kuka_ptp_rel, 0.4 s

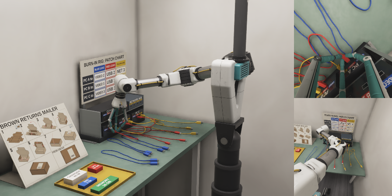R joints 71 25 -81 77 66 -80 38, 715 -121 56, 16 2 -99, 96 23 16, 10, tips 0 -10 199, 13 8 202, -10 2 200. Torso joints 416. Base. Camera -510 1583 781, 50 -83 -25, -86 -51 0

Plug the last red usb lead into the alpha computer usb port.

PTP_REL {A1 0.35, A2 -0.48, A3 0.18, A4 -0.95, A5 0.26, A6 -0.18, A7 -0.55}
GRIP(0.0)
SET_thumb({thumb_x 0.0, thumb_y -2.3, thumb_z 2.4})
SET_index({index_x 17.3, index_y 6.3, index_z 5.0})
SET_middle({middle_x -13.9, middle_y 3.9, middle_z 4.9})
